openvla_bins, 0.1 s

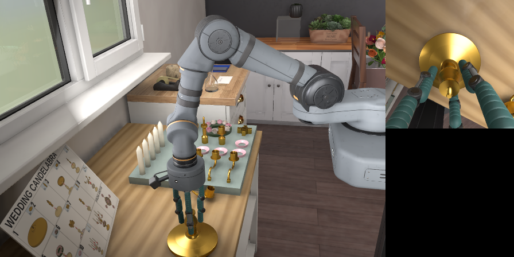R -5 267 1008, 7 90 42, -87 -15 47, 48. Camera 746, -7 -90 -43

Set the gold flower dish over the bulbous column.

128 124 126 128 128 128 96
